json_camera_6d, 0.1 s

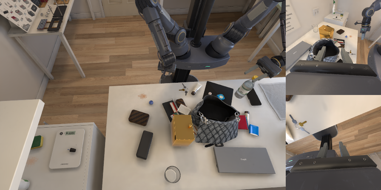R 164 -162 1104, 10 19 98, -97 -21 14, 38. L 592 -103 858, -84 50 19, -37 -79 49, 50. Base. Camera 1746, -1 -52 -85
{"right": {"position": [0.164, -0.162, 1.104], "rotation": [-0.234, 0.958, -0.166, -0.967, -0.212, 0.139], "gripper": 0.038}, "left": {"position": [0.592, -0.103, 0.858], "rotation": [-0.397, -0.339, -0.853, -0.366, -0.794, 0.486], "gripper": 0.050}, "base": [0.000, 0.000, 0.000]}

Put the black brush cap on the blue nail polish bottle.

{"right": {"position": [0.099, -0.185, 1.105], "rotation": [-0.184, 0.977, -0.108, -0.979, -0.173, 0.105], "gripper": 0.038}, "left": {"position": [0.592, -0.103, 0.858], "rotation": [-0.397, -0.339, -0.853, -0.366, -0.794, 0.486], "gripper": 0.050}, "base": [0.000, 0.000, 0.000]}
